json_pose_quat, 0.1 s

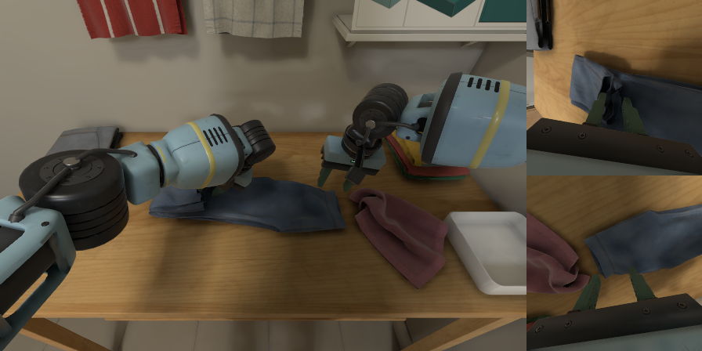R 584 -164 105, 15 13 -98, 8 99 15, 50. L 626 141 38, 10 59 -80, 0 -81 -59, 30. Base. Head 0 45. Camera 192 0 521, 71 0 -71, 0 -100 0
{"right": {"position": [0.584, -0.164, 0.105], "rotation": [0.070, 0.046, 0.994, 0.071], "gripper": 0.050}, "left": {"position": [0.626, 0.141, 0.038], "rotation": [0.312, -0.949, 0.016, -0.045], "gripper": 0.030}, "base": [0.000, 0.000, 0.000], "head": [-0.001, 0.784]}

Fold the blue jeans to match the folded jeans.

{"right": {"position": [0.584, -0.167, 0.102], "rotation": [0.066, 0.045, 0.994, 0.070], "gripper": 0.047}, "left": {"position": [0.625, 0.131, 0.044]}}
